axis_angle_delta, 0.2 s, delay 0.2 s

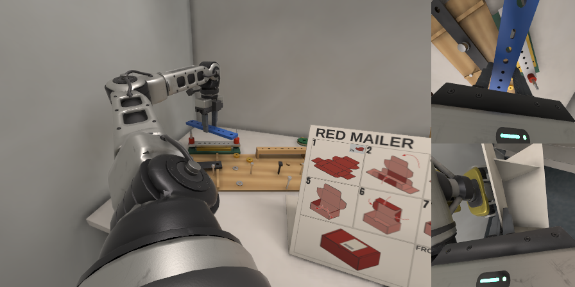R 242 -110 174, -46 35 -81, 87 0 -49, 3. L 215 674 148, 0 0 -100, 82 57 -1, 42. Base. Head 74 29. Camera 66 87 405, 25 84 -48, 96 -28 0

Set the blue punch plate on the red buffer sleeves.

right position: 0.0 0.0 0.1; rotation: 0.06 1.00 0.00 0.4; gripper: 0.0
left position: 1.1 1.7 0.1; rotation: 0.03 0.00 1.00 15.1; gripper: 3.2
base: 0.0 0.0 0.0
